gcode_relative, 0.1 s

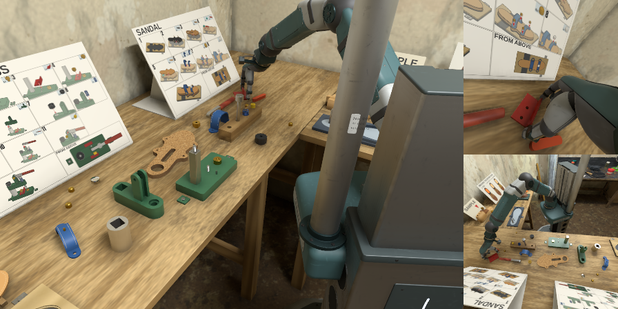R 683 323 21, -4 14 -99, 97 25 0, 47, tips 15 4 125, 15 87 126, 6 44 73. Base. Camera -554 339 554, 83 2 -55, 4 -100 3

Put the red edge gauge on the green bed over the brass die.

G91 G1 X0.3 Y-0.1 Z-1.0 A0.0 B0.0 C0.0 S43.0
M100 (thumb) 0.0 -11.8 0.0
M100 (index) 0.0 13.5 0.0
M100 (middle) -0.1 0.0 3.2
